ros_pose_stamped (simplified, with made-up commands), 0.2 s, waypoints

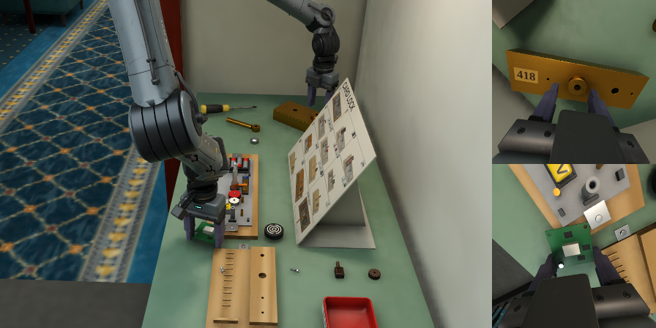R 161 -163 24, 2 -1 -100, 94 -34 2, 65. L 488 425 94, 1 0 -100, -77 64 -1, 55. Base. Camera 262 -1110 849, -1 84 -54, 100 2 2
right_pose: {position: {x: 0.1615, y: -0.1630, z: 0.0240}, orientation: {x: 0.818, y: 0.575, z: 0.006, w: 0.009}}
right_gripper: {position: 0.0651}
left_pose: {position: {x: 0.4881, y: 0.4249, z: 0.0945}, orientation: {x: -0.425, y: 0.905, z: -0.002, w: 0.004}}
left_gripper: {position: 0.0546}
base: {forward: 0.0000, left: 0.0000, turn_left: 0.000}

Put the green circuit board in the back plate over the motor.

right_pose: {position: {x: 0.1262, y: -0.1532, z: 0.0232}, orientation: {x: 0.814, y: 0.580, z: -0.013, w: -0.018}}
right_gripper: {position: 0.0566}
left_pose: {position: {x: 0.4799, y: 0.4274, z: 0.0924}, orientation: {x: -0.425, y: 0.905, z: 0.000, w: 0.002}}
